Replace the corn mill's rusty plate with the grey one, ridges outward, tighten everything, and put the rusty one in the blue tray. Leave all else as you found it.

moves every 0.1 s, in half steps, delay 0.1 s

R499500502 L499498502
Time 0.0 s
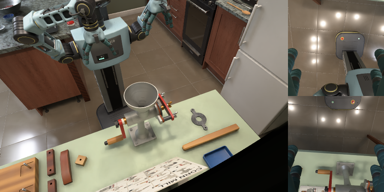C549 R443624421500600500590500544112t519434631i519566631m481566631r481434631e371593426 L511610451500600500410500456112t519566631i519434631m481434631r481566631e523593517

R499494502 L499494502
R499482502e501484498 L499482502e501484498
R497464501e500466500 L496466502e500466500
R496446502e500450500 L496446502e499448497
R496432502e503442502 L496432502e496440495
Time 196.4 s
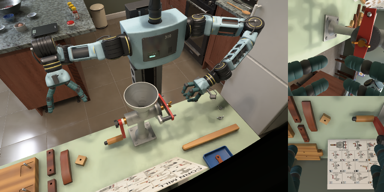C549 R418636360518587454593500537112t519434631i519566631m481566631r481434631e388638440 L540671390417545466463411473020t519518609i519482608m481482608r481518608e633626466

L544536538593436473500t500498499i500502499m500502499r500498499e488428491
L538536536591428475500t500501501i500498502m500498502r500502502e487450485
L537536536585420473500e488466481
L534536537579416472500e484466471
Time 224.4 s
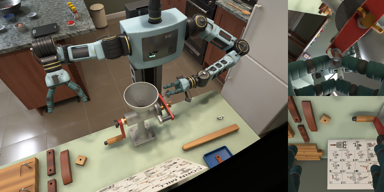C549 R418636360518587454593500537112t519434631i519566631m481566631r481434631e388637440 L516664395407500463524423440010t519513608i519487608m481495607r481506607e625657465

L496500501500500498500t500495498i500509493
L492500500
L490500500
L488500499500500498500
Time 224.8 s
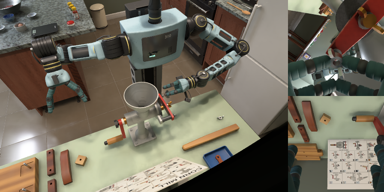C549 R418636360518587454593500537112t519434631i519566631m481566631r481434631e388637441 L515664395407501463523424440010t519514609i519487608m481495607r481506607e625657464

L488498497
L488498497
L490498498
L488500499
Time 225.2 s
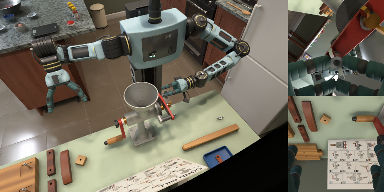C549 R418636360518587454593500537112t519434631i519566631m481566631r481434631e388637441 L513664394407501463523424440010t519514609i519487608m481495607r481506607e624657461

L488500499
L490498500
hold
hold
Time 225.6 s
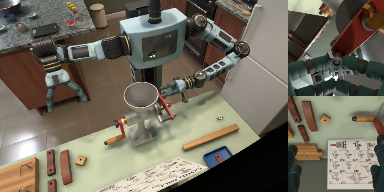C549 R418636360518587454593500537112t519434631i519566631m481566631r481434631e388637440 L511664393407502463523423440010t519514609i519487608m481495607r481506607e623657459

hold
Lt500495496i500508495
hold
L500500502
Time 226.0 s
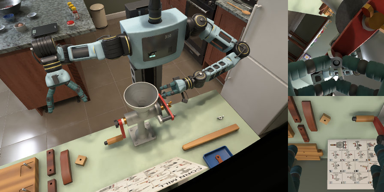C549 R419636360518587454593500537112t519434631i519566631m481566631r481434631e388637440 L511664393407502463523423440010t519513608i519487608m481495607r481506607e623657459

hold
L498500501492500498500
L497506505457500483500
L496512507417500467500e493524511
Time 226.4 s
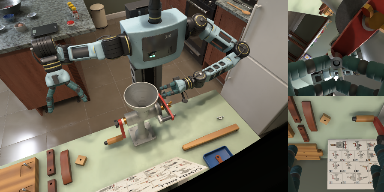C549 R419636360518587454593500537112t519434631i519566631m481566631r481434631e388637440 L511664393407501463522422441010t519514608i519487608m481495607r481506607e623657459

L496518507383500455500e487534518
L497522505367502447500e482544522
L498522501361502445500e476550529
L500522498365500446500t500496498i500506496m500505496r500495496e472554530
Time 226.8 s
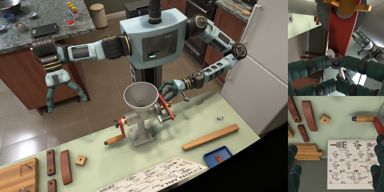C549 R419636360518587454593500537112t519434631i519566631m481566631r481434631e388637440 L510666394407501463501400495010t519514607i519487608m481495607r481506607e622661461

L501516496400500461500t500499500i500502499m500502499r500498499e478540523
Lt500501500i500499500m500499500r500501500
L498504500476500490500t500503500i500497500m500497500r500503500
Lt500505500i500495500m500495500r500505500
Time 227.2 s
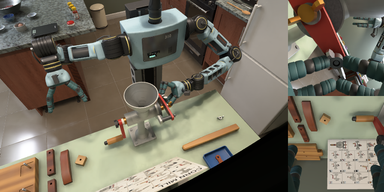C549 R419636360518587454593500537112t519434631i519566631m481566631r481434631e388637440 L511669393407501462481412544013t519515608i519486608m481493608r481507608e619668465

Lt500510501i500490500m500486500r500514500
L501500502i500492501m500487501r500513501
Lt500503501i500496501m500490501r500510501
Lm500495501
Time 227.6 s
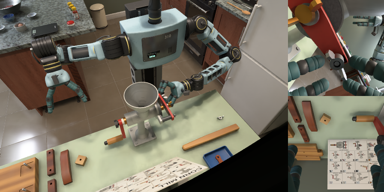C549 R418636360518587454593500537112t519434631i519566631m481566631r481434631e388637440 L510669393407501462480413546031t519524609i519477609m481481608r481519608e618668465

hold
Lt500499500
hold
Lm500499500
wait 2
L515498508
L532498514
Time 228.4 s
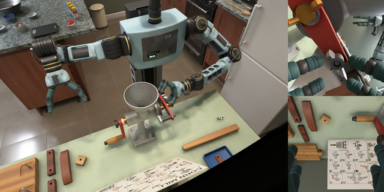C549 R418636360518587454593500537112t519434631i519566631m481566631r481434631e388637440 L510669393407501462480413546029t519523609i519477609m481477609r481522609e618668465

L559498521501500496500
L585498525503500488500i500501500m500501500r500499500
L612500521512500470500r500500501
L631500512520500451500
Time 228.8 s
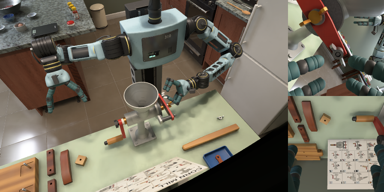C549 R418636360519587454593500537112t519434631i519566631m481566631r481434631e388637440 L517669395408503462478413545029t519523609i519477609m481478609r481522609e621666471

L642502500534498438500r500501500
L645508490547494433500
L636518484564480440500
L625528479579466447500
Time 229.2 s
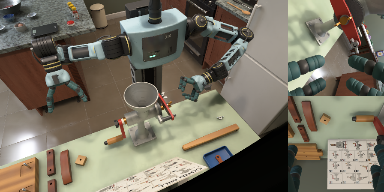C549 R419636360518587454593500537112t519434631i519566631m481566631r481434631e388637440 L540671396414538465451418529028t519523609i519478609m481478609r481522609e631646477

L611536476588450454500
L601540473591438458500
L597544472589428458500
L593546471583420456500
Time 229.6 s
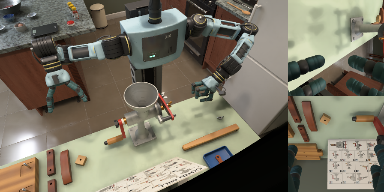C549 R419636360518587454593500537112t519434631i519566631m481566631r481434631e388637440 L558677393435571473432430479028t519522609i519478609m481478609r481522609e633638474

L594546471577414455500
L592546471570410451500
L591546473560406449500
L589548472553406445500e476480420
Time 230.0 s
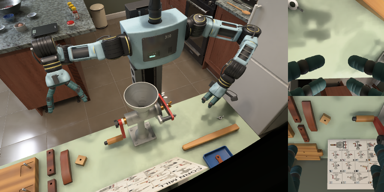C549 R419636360518587454593500537112t519434631i519566631m481566631r481434631e388637440 L573685388464592485442465427028t519522609i519478609m481478609r481523609e632636464

L580552476540414448500e474488428
L567554479530428454500
L547552487519450465500
L526544494510470478500
